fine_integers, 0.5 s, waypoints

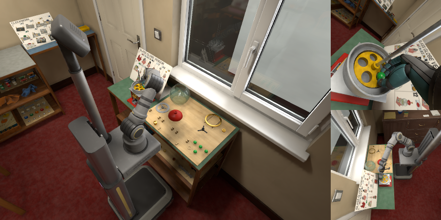R 427 376 963, 0 0 -100, 33 94 0, 16, tips 12 23 104, 20 52 106, 5 52 105. Base. Camera -232 -569 1920, 46 49 -74, 73 -68 0
42719,37636,96341,-5318,-30926,2,1643,1243,2277,10430,1995,5205,10561,527,5156,10480,0,0,0

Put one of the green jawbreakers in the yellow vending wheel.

42716,37637,96346,-5317,-30925,3,2347,1224,1967,10463,2017,5635,10585,529,5539,10493,1,-5,0
